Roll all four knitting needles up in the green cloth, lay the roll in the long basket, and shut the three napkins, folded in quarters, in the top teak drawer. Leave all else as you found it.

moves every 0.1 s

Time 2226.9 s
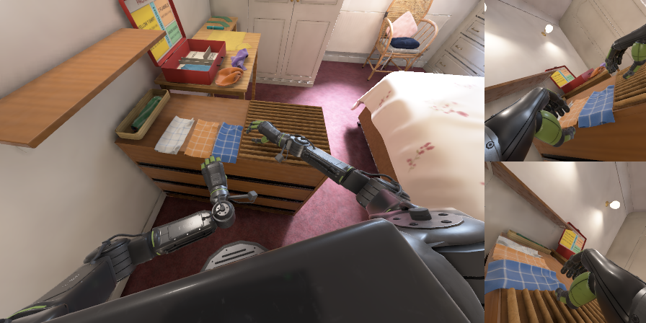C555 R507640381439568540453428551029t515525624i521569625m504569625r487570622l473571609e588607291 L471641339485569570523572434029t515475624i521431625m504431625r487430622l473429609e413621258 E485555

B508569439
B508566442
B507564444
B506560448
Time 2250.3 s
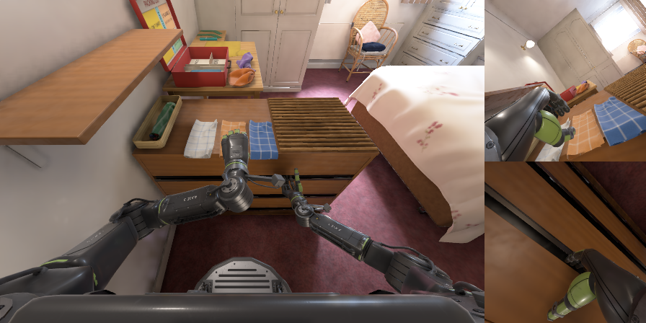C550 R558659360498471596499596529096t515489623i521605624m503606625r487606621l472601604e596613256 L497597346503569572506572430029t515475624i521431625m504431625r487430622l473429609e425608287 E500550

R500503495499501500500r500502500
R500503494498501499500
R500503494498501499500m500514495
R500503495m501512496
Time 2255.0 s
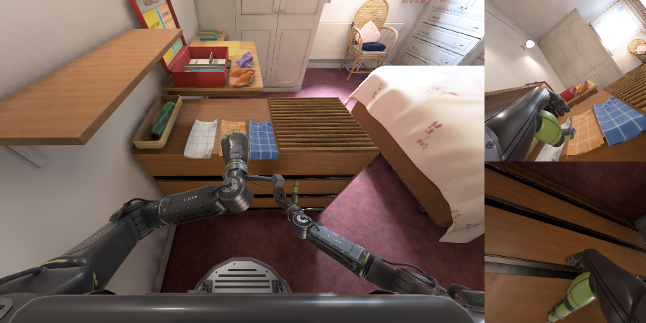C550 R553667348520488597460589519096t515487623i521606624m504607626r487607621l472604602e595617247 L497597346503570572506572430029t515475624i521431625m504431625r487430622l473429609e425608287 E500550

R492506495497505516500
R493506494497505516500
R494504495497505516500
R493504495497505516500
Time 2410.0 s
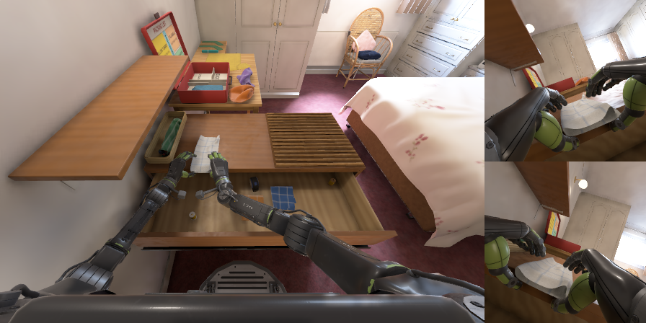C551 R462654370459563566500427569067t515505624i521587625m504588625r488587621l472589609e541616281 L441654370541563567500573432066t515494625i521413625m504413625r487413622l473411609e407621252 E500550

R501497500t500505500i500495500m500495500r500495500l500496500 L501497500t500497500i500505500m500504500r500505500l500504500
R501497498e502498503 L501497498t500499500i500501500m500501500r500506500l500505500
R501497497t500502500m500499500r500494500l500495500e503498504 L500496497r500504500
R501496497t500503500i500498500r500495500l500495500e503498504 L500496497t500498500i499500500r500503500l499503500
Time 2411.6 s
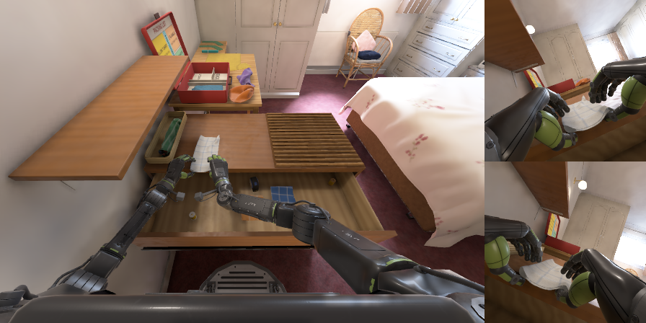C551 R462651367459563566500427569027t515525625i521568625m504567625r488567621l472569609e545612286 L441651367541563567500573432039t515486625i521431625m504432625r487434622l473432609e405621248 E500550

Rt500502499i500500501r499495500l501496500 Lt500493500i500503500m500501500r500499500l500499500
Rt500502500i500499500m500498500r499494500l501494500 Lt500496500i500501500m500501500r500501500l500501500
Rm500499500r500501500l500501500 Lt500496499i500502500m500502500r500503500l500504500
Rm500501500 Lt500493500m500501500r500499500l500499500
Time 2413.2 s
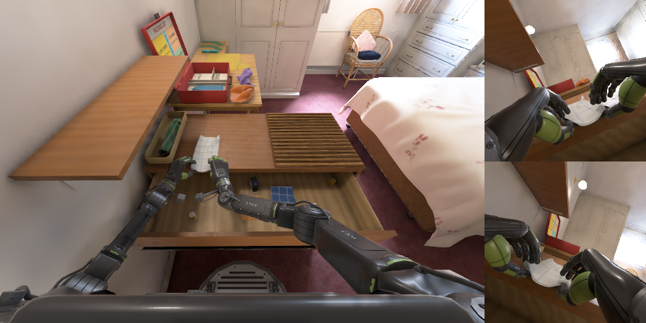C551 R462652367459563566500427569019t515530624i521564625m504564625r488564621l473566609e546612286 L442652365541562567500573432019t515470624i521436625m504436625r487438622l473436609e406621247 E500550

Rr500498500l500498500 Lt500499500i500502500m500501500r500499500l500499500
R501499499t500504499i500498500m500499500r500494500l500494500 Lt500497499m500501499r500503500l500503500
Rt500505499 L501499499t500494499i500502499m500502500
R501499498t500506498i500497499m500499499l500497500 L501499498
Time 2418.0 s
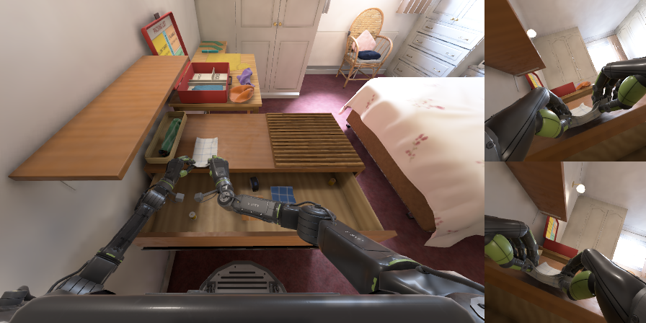C551 R463646365459561568500426567000t516542623i521557625m504557625r488552621l472554609e549613286 L442646364541561568500575434000t516457623i521443626m504447625r487451622l472448609e404621245 E500550

R502487498502500500500t502516493l500499500e506497505 L501487499502500500500
R503486498t502517493i499488496 L501486499
R503487498502500500500 L501487499502500500500
R503487498m500496498l500499500 L502486498
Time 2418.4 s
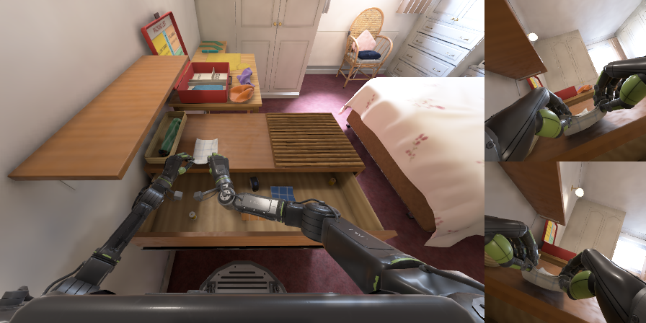C551 R464641364459559569500424565000t516543623i521557626m504554625r488551621l472553609e552612288 L442641364541559570500576435000t516457623i521443626m504447625r487451622l472448609e403620244 E500550

R503486498502500500500i499487495m500495498r500499500 L503486497502500500500
R504486498503500500500t502517493 L504486497503500500500
R505486497503500500500 L505486497503500500500
R505485497503500500500 L505485497503500500500
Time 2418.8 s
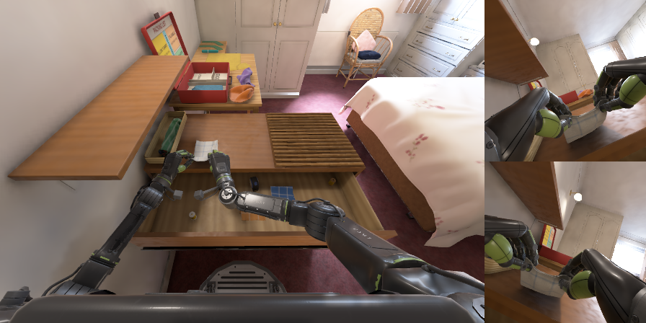C551 R465636364460557571500422563000t516544623i521557626m504553625r488550621l472552609e555611288 L443636364541557572500578438000t516457623i521443626m504447625r487451622l472448609e403620243 E500550

R505485497503500501500l500499500 L506485497503500500500
R506486497503500501500 L506486497503500500500
R506485496502500500500 L506485496
R506485496502500500500 L506485496502500500500
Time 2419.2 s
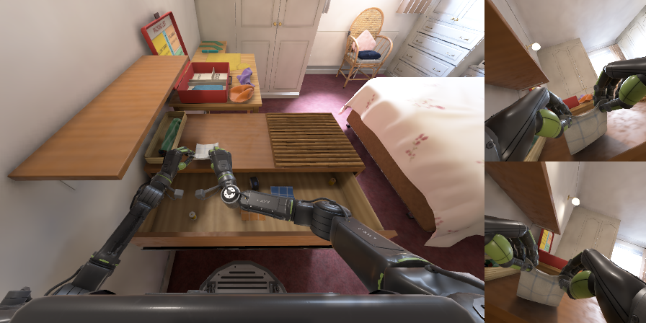C551 R467629363460554574500420560000t516544623i521557626m504553625r488550621l472551609e558611288 L446629362541554574500581441000t516457623i521443626m504447625r487451622l472448609e404621242 E500550

R506486496503500500500e508496503 L506486496503500500500
R507486496 L507486495
R508485496502500500500 L508485495502500500500
R508485494502500500500 L508485495
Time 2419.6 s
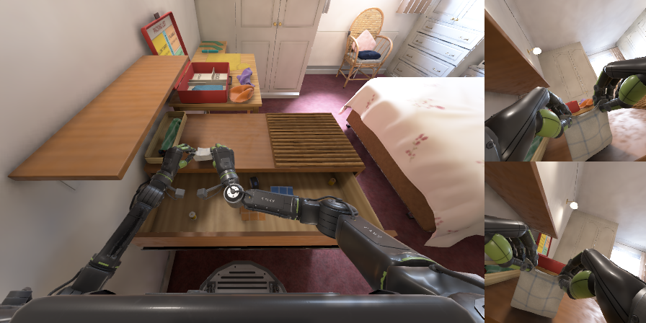C551 R470623361460552575500418557000t516544623i521557626m504553625r488550621l472551609e562610289 L449623361541551576501583444000t516457623i521443626m504447625r487451622l472448609e404621241 E500550

R508485493502500500500 L509484493502501500500
R509485493502500500500 L509484492502501501500
R510485492502500501500 L510485492502500501500
R511485491 L510486491502500500500
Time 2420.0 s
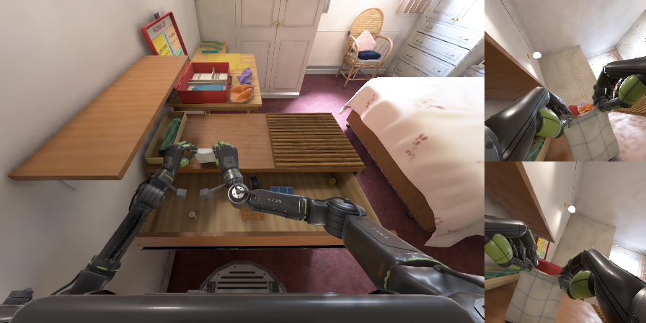C551 R474617358459550577501416555000t516544623i521557626m504553625r488550621l472551609e567609289 L453617358541550577500584446000t516457623i521443626m504447625r487451622l472448609e405622239 E500550

R510486491501500500500 L511486491
R510488491502500500500e512496501 L511487490501500500500
R510490490 L510490490501500500500
R509491489 L509492489
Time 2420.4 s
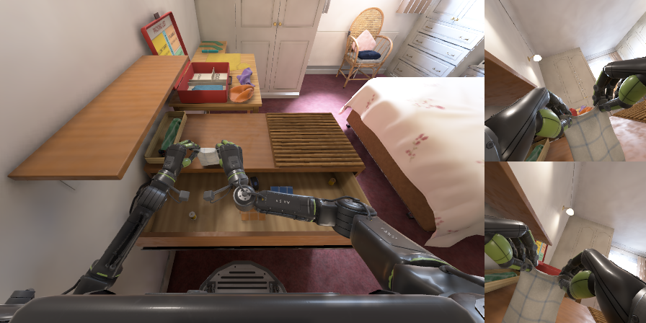C551 R478612354459549577500415553000t516544623i521557626m504553625r488550621l472551609e572608288 L456612354541548577500585447000t516457623i521443626m504447625r487451622l472448609e406623237 E500550

R509492488 L509493488
R509494487 L509493487
R509494486499500500500 L509494486499500500500
R508494485 L509494485
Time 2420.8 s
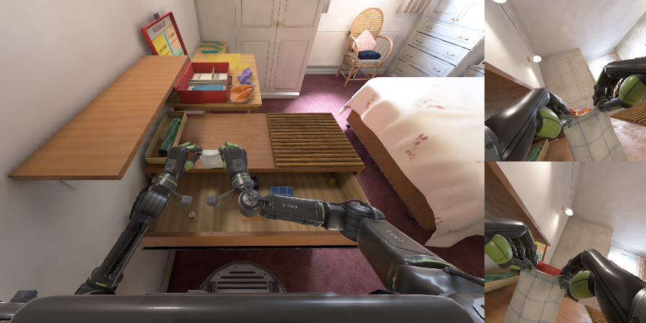C550 R485607351460549577501416554000t516544623i521557626m504553625r488550621l472551609e579606287 L463607351542549577500584446000t516457623i521443626m504447625r487451622l472448609e410622236 E500550

R508495484499500500500 L509495484499500500500
R507496484498500500500 L508496484499500500500
R506497484e508499497 L506497484498500500500
R505498485499500500500 L505498485498500500500
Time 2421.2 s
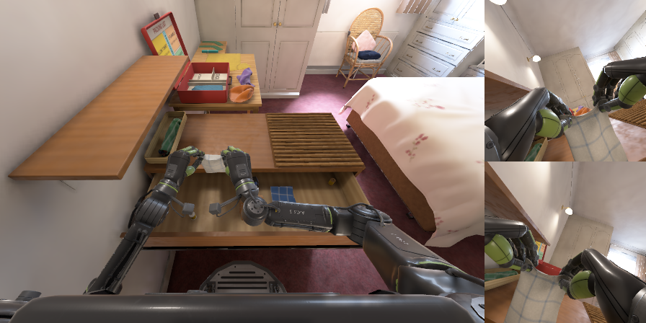C550 R487606344460551576501417556000t516544623i521557626m504553625r488550621l472551609e583607285 L466606344542551575500583444000t516457623i521443626m504447625r487451622l472448609e412622231 E500550

R505499486498500500500 L505500486498500500500
R504501486497499500500 L504501486498501500500
R503502486497500500500 L503502486497501500500
R503504486496500500500 L503503486496500500500
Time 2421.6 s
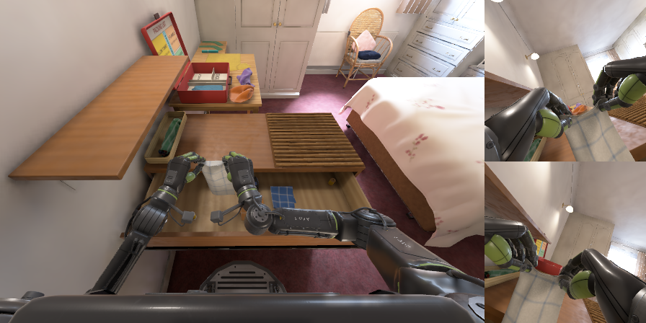C550 R489607339460554574501419559000t516544623i521557626m504553625r488550621l472551609e585608283 L467607338542553574499581442000t516457623i521443626m504447625r487451622l472448609e411621225 E500550

R503505486496500500500 L504504486496500500500
R503505487496500500500 L504505487495500501500
R502505486495500500500 L503506487495500501500
R502506487495500500500e502502497 L502507487495500500500
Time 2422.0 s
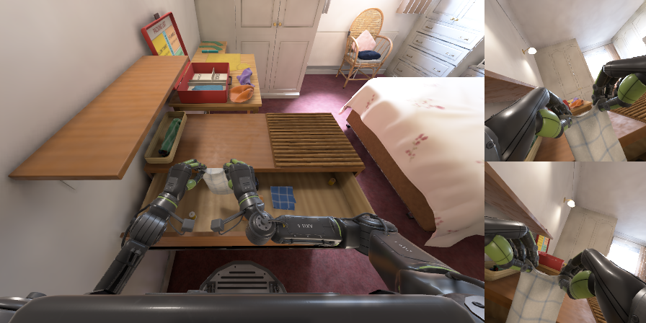C550 R490610332460559570501424565000t516544623i521557626m504553625r488550621l472551609e585610280 L468610332541559569499576435000t516457623i521443626m504447625r487451622l472448609e411620221 E500550

R503507488495500500500 L502507487495500500500
R502507488495500500500 L502507488495500500500e495495491
R502507488495500500500 L503507488495500500500
R501507489495500500500 L502507489495500500500
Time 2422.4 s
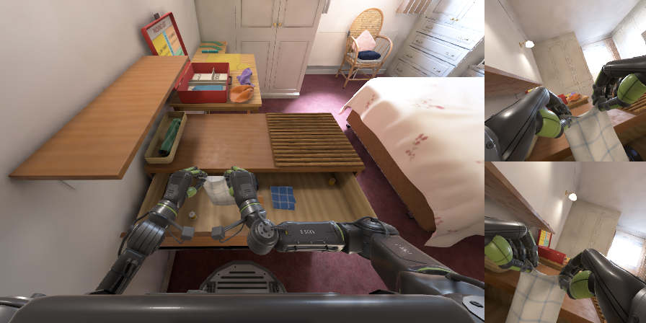C550 R491613327460564565501429570000t516544623i521557626m504553625r488550621l472551609e586611278 L469614326541564565499571430000t516457623i521443626m504447625r487451622l472448609e410618216 E500550

R501507489495500500500 L501507489495500500500
R501507489495500500500 L501507490495500500500
R502507490496500500500 L501507490496500500500
R501507491496500500500 L501507491496500500500
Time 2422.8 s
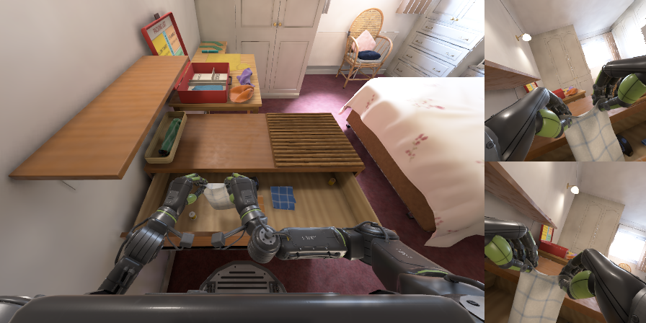C550 R491617322460569561501434575000t516544623i521557626m504553625r488550621l472551609e586613275 L469617321541568560499567425000t516457623i521443626m504447625r487451622l472448609e409617212 E500550

R501508491495500500500 L501508491495500500500
R501509490495500500500 L501509490495500500500
R501509490496500500500e501502497 L501509490496500500500
R501509491496500500500 L501509491496500500500
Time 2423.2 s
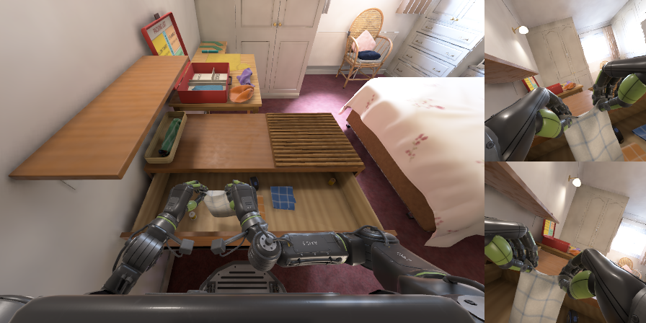C550 R491621317460572556501439579000t516544623i521557626m504553625r488550621l472551609e586614273 L469621317541572556500561421000t516457623i521443626m504447625r487451622l472448609e409615209 E500550

R501510492495500500500 L501510491495500500500
R501510491495500500500 L501510491495501500500
R501509492496500500500 L501509492496501501500
R500509492496500500500 L500509493496500501500
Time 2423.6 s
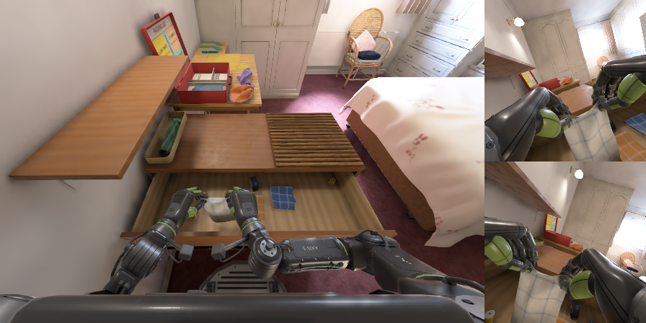C550 R491625313460576551501444583000t516544623i521557626m504553625r488550621l472551609e587615271 L470626313541576551499556417000t516457623i521444626m504447625r487451622l472448609e408613206 E500550

R500509493496500500500 L500509493496500500500
R501508494496500500500 L501508494496500500500
R501507495497500500500 L501507495497500500500
R501506496498500500500 L501506496497500500500
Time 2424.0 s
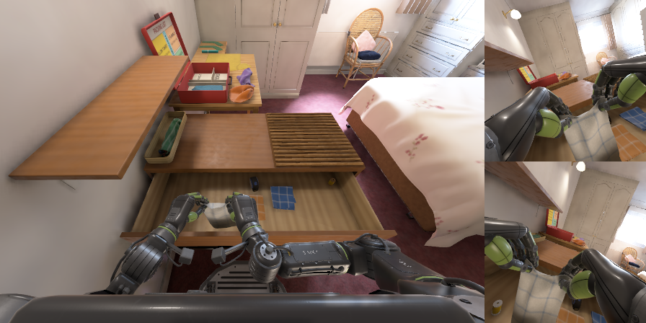C550 R491629310460578547501449586000t516544623i521557626m504553625r488550621l472551609e587616268 L470629310541578547499552414000t516457623i521444626m504447625r487451622l472448609e408612204 E500550

R501504496498500500500 L500505496
R500503498498500500500 L500503498499500500500
R500501499 L500501500499500500500
hold
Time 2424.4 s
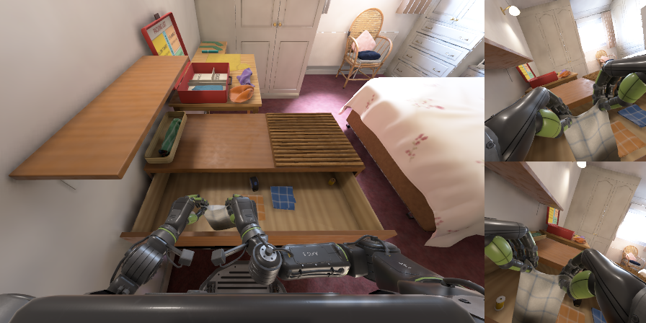C550 R491630309460579546501450587000t516544623i521557626m504553625r488550621l472551609e587617268 L469631309541579545499550414000t516457623i521444626m504447625r487451622l472448609e408612203 E500550

L501499500
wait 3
R500500502 L500500501
hold
hold
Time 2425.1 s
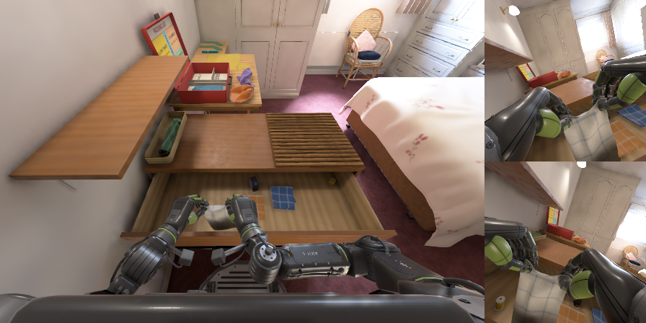C550 R491630309460579546501450587000t516544623i521557626m504553625r488550621l472551609e587617268 L470631309541579545499550413000t516457623i521444626m504447625r487451622l472448609e407611203 E500550

L501500501
hold
hold
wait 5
R501502499e500498502 L500502499
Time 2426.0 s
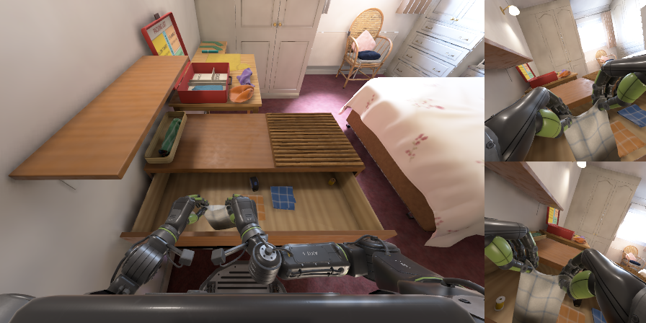C550 R491630309460579546501450587000t516544623i521557626m504553625r488550621l472551609e586617268 L470631309542579545499550413000t516457623i521444626m504447625r487451622l472448609e408612203 E500550

R500505498499500500500 L500505498499500500500
R500507497 L499507496
R499508495499500500500 L499508495499500500500
R499508495499500500500 L499508496498500500500
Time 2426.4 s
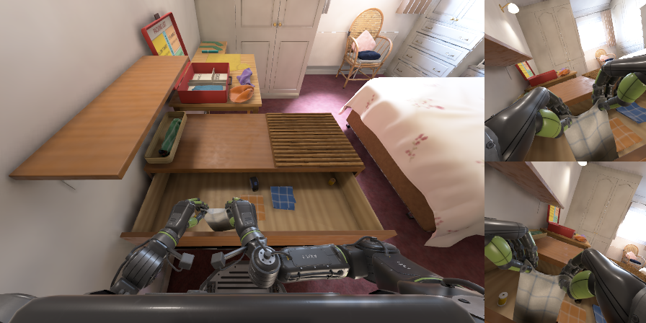C550 R491634307460580545501451587000t516544623i521557626m504553625r488550621l472551609e586617267 L469634307542580544499549413000t516457623i521444626m504447625r487451622l472448609e408611201 E500550

R499508496498500500500 L499508496
R500508497 L500509497
R500508498499500500500 L500508499499500500500
R500507501499500500500 L500506501
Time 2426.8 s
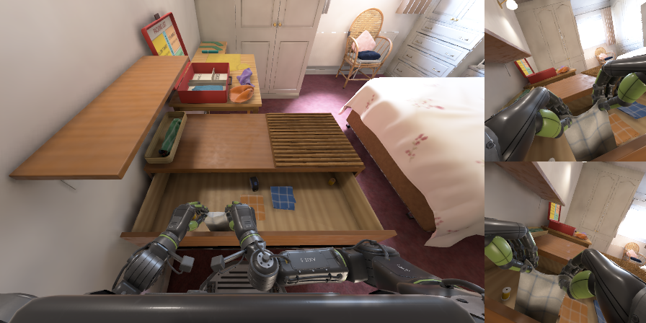C550 R490637306460581543501453588000t516544623i521557626m504553625r488550621l472551609e586618265 L469637306542580543499548412000t516457623i521444626m504447625r487451622l472448609e408610200 E500550

R500506504 L500506504499500500500
R501506507499500500500 L501506507
R501505510 L501505510
R501505512 L500505512499500501500
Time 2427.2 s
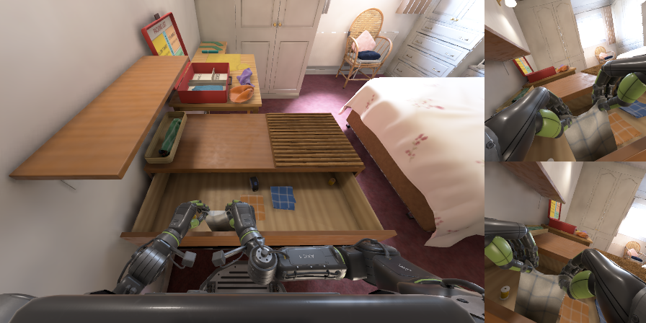C550 R490640309460581542501454589000t516544623i521557626m504553625r488550621l472551609e587618266 L469640309542581542499547412000t516457623i521444626m504447625r487451622l472448609e409612202 E500550

R501505514e501496508 L500505513
R500505514499500500500e500495509 L500505514
R500505514e500496507 L500504515
R500504514e500497506 L500505514499500500500
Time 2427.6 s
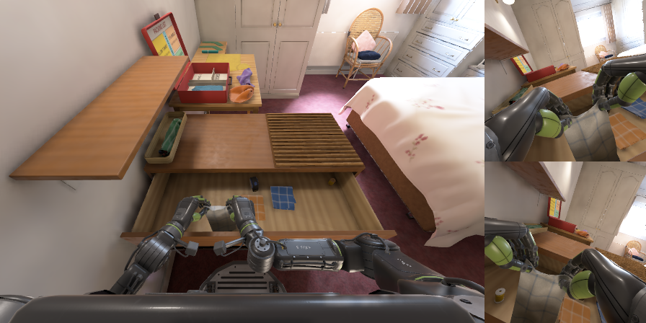C550 R490643315460581542501455589000t516544623i521557626m504553625r488550621l472551609e587616269 L469643315541581541498546411000t516457623i521444626m504447625r487451622l472448609e408615209 E500550

R501505514 L501505513
R501505513 L500505513
R501506513 L500505513
R500506513499500500500 L500505513
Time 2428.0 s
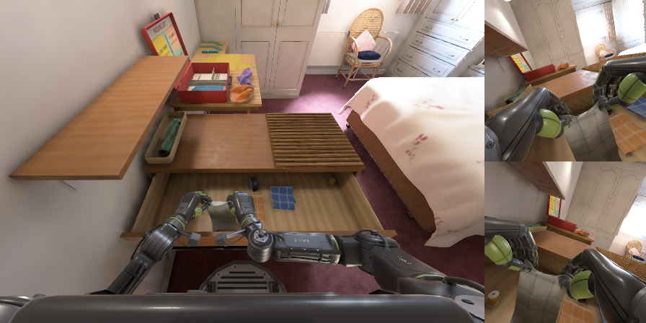C550 R490646321460582542501455589000t516544623i521557626m504553625r488550621l472551609e586615270 L469646320541581541498546411000t516457623i521444626m504447625r487451622l472448609e408617214 E500550

R500505513 L500506514499499500500
R501505514 L500506514
R501506514 L501506513
R501506514499500500500 L501505514
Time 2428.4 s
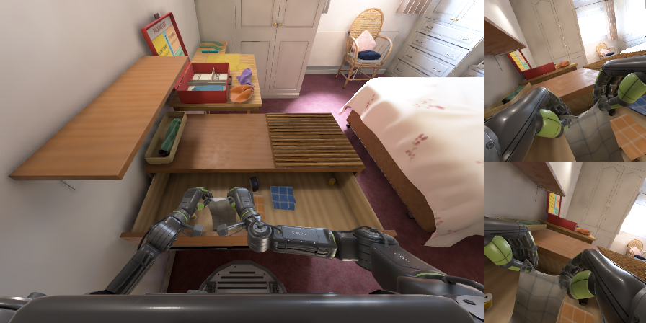C550 R491648327460582541501456590000t516544623i521557626m504553625r488550621l472551609e586615272 L469649326541582540499545411000t516457623i521444626m504447625r487451622l472448609e409619220 E500550

R500505513e498497508 L500505514
R500505513e498497508 L500505513499500500500
R500506513e498498505 L500505513
R500505514e497498504 L500505514
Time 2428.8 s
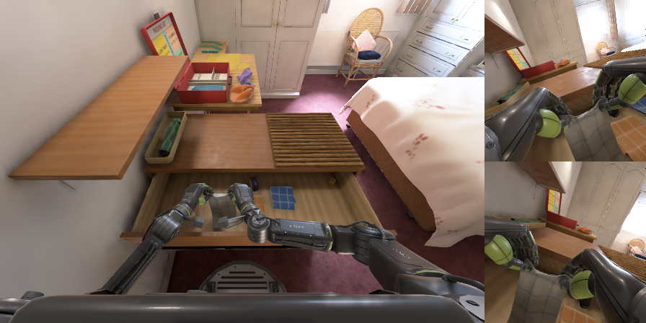C550 R490651332460582540501456590000t516544623i521557626m504553625r488550621l472551609e585613275 L469651332541582540499544410000t516457623i521444626m504447625r487451622l472448609e410620226 E500550

R501505513e497498505 L500505513
R501505513 L501505513
R501505513 L501505513
R501504514 L500504514
